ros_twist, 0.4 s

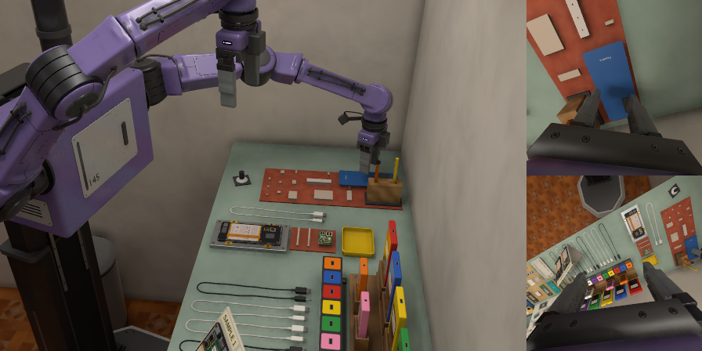R 419 60 493, 0 0 -100, 0 100 0, 94. L 589 555 68, 0 0 -100, 20 98 0, 47. Base. Camera 837 -819 955, -32 76 -56, 92 39 0

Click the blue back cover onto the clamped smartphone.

right_twist: {linear: {x: 0.000, y: 0.000, z: 0.000}, angular: {x: 0.00, y: 0.00, z: 0.00}}
right_gripper: {position: 0.094}
left_twist: {linear: {x: -0.001, y: 0.001, z: -0.052}, angular: {x: 0.00, y: 0.00, z: 0.82}}
left_gripper: {position: 0.047}
cmd_vel: {linear: {x: 0.000, y: 0.000}, angular: {z: 0.000}}
